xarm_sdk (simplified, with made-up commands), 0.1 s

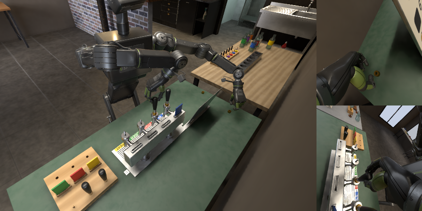R 377 -7 1071, 0 0 -100, -30 -95 0, 21, tips 14 28 124, 24 65 126, 6 64 125, -9 40 60, -21 40 54. L 501 543 851, 1 -1 -100, -88 47 -1, 19, tips 17 -24 107, 17 -70 108, 6 -44 74, -10 -40 66, -21 -39 60. Base. Camera 878 -324 1590, -60 41 -69, 53 85 3
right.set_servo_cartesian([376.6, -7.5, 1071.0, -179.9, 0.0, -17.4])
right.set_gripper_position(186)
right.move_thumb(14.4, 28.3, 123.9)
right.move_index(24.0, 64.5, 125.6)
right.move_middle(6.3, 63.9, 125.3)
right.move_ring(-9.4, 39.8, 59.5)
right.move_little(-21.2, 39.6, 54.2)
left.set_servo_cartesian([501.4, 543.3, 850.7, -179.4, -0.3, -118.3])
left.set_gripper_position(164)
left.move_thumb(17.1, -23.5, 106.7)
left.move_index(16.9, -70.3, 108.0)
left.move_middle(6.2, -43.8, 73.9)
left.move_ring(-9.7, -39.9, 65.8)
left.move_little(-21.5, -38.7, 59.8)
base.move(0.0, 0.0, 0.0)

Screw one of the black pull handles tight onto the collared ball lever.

right.set_servo_cartesian([376.3, -7.8, 1071.0, -180.0, 0.0, -32.4])
right.set_gripper_position(204)
right.move_thumb(14.4, 26.2, 123.9)
right.move_index(24.0, 66.5, 125.6)
right.move_middle(6.3, 65.9, 125.3)
right.move_ring(-9.5, 39.9, 62.0)
right.move_little(-21.1, 39.6, 55.6)
left.set_servo_cartesian([501.0, 543.3, 850.7, -179.4, -0.3, -118.3])
left.set_gripper_position(165)
left.move_thumb(17.1, -23.3, 106.7)
left.move_index(17.5, -69.5, 108.2)
left.move_middle(6.2, -43.8, 74.0)
left.move_ring(-9.7, -40.1, 65.6)
left.move_little(-21.3, -38.6, 59.8)
base.move(0.1, 0.0, 0.0)
